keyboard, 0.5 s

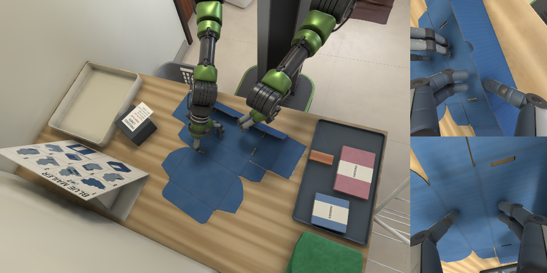R -143 864 355, 15 98 -10, 68 -3 73, 70, tips 0 -44 144, 12 43 145, -12 43 145. L 6 831 396, -45 89 2, 81 40 43, 24, tips 0 18 127, 12 -23 130, -12 -23 130. Base. Camera 884, -17 90 39, 98 19 0

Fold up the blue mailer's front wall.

R> r1 w1 x1 thumb 0 1 1 L> d2 r5 w3 z10 thumb 0 7 3
